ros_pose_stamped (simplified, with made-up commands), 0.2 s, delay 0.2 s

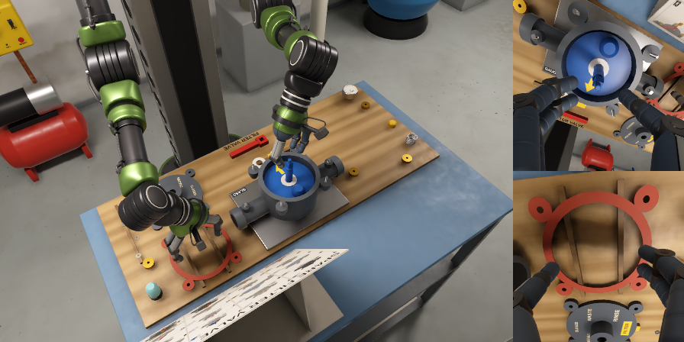R 598 -271 68, 0 0 -100, 0 -100 0, 90, tips 0 -54 146, 12 53 147, -12 53 147. L 585 0 208, -2 1 -100, 35 -94 -1, 46, tips 0 32 145, 12 -31 147, -12 -31 147. Base. Camera 1060 -338 903, -54 28 -79, 52 86 -5
right_pose: {position: {x: 0.5979, y: -0.2707, z: 0.0676}, orientation: {x: 1.000, y: 0.002, z: -0.002, w: 0.001}}
right_gripper: {position: 0.0901}
right_thumb: {thumb_x: 0.0000, thumb_y: -0.0545, thumb_z: 0.1455}
right_index: {index_x: 0.0115, index_y: 0.0527, index_z: 0.1470}
right_middle: {middle_x: -0.0115, middle_y: 0.0527, middle_z: 0.1470}
left_pose: {position: {x: 0.5855, y: -0.0002, z: 0.2081}, orientation: {x: -0.984, y: -0.179, z: 0.007, w: 0.006}}
left_gripper: {position: 0.0458}
left_thumb: {thumb_x: 0.0000, thumb_y: 0.0320, thumb_z: 0.1453}
left_index: {index_x: 0.0115, index_y: -0.0310, index_z: 0.1468}
left_middle: {middle_x: -0.0115, middle_y: -0.0308, middle_z: 0.1468}
base: {forward: 0.0000, left: 0.0000, turn_left: 0.000}

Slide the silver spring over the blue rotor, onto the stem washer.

right_pose: {position: {x: 0.5978, y: -0.2707, z: 0.0677}, orientation: {x: 1.000, y: 0.002, z: -0.002, w: 0.001}}
right_gripper: {position: 0.0907}
right_thumb: {thumb_x: 0.0000, thumb_y: -0.0547, thumb_z: 0.1455}
right_index: {index_x: 0.0115, index_y: 0.0529, index_z: 0.1466}
right_middle: {middle_x: -0.0115, middle_y: 0.0529, middle_z: 0.1466}
left_pose: {position: {x: 0.5878, y: 0.0246, z: 0.2145}, orientation: {x: -0.981, y: -0.194, z: 0.009, w: 0.007}}
left_gripper: {position: 0.0400}
left_thumb: {thumb_x: 0.0000, thumb_y: 0.0285, thumb_z: 0.1448}
left_index: {index_x: 0.0115, index_y: -0.0275, index_z: 0.1463}
left_middle: {middle_x: -0.0115, middle_y: -0.0273, middle_z: 0.1463}
base: {forward: 0.0001, left: 0.0001, turn_left: 0.000}
